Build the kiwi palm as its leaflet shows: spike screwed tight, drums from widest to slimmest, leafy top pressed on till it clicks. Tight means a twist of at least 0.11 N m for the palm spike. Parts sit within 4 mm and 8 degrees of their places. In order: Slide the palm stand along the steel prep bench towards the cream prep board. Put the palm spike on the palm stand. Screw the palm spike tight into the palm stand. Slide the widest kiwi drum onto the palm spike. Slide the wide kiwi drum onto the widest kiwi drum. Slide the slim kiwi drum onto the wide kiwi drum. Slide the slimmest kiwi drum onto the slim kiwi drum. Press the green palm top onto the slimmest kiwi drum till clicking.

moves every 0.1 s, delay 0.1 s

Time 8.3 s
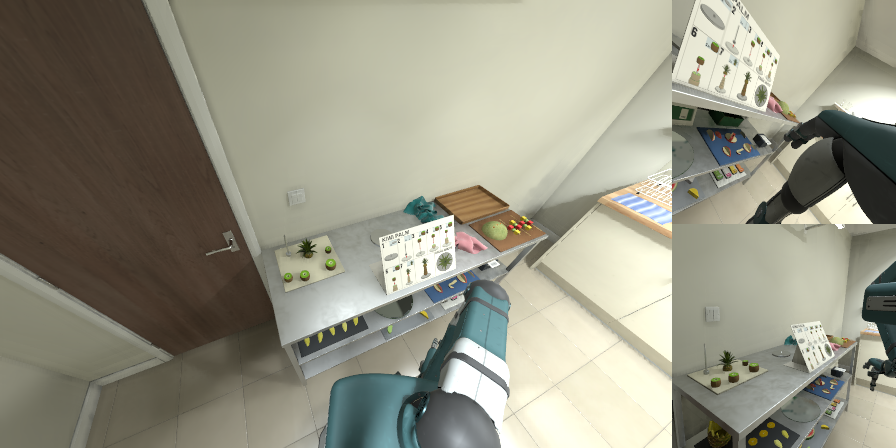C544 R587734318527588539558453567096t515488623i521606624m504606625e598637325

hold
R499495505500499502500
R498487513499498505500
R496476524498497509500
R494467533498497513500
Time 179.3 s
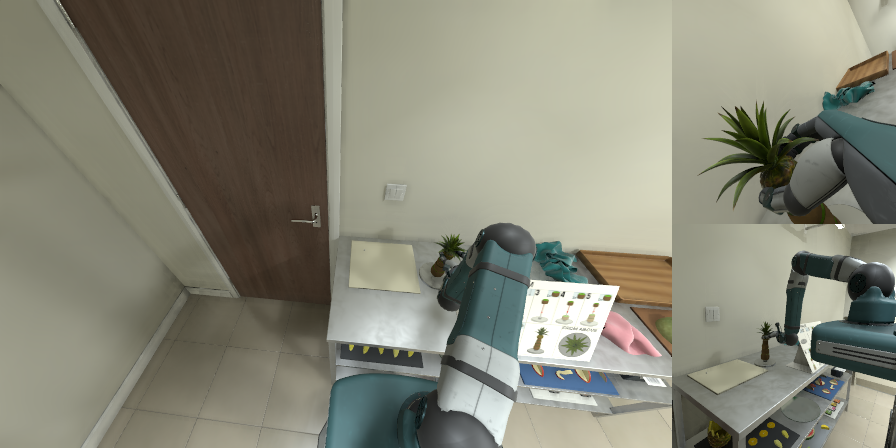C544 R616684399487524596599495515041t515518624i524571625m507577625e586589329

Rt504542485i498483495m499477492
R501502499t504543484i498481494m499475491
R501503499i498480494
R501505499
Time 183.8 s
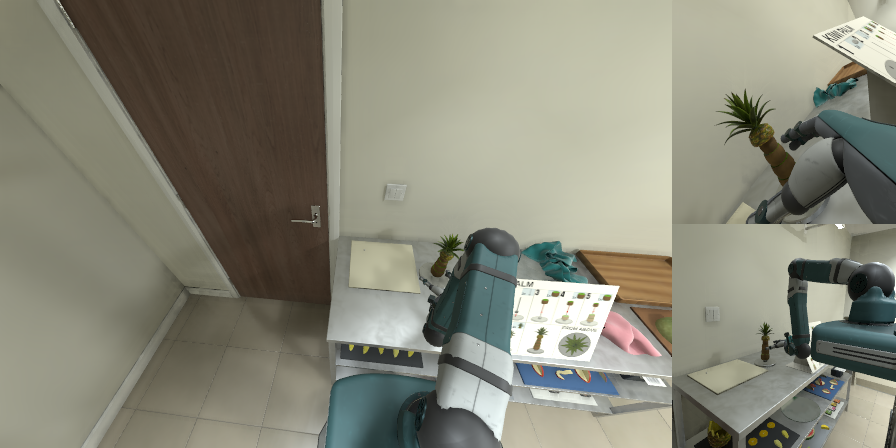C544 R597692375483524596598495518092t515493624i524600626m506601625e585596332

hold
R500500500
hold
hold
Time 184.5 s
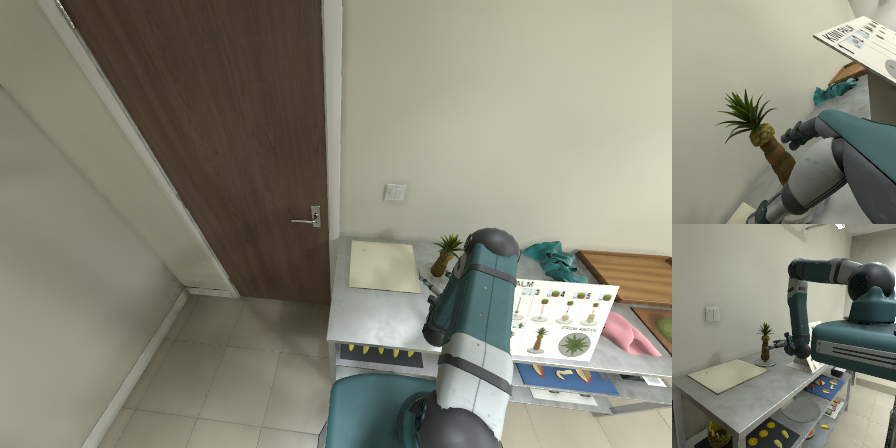C544 R597692376483524596598495519092t515493624i524600626m506601625e585597333

done
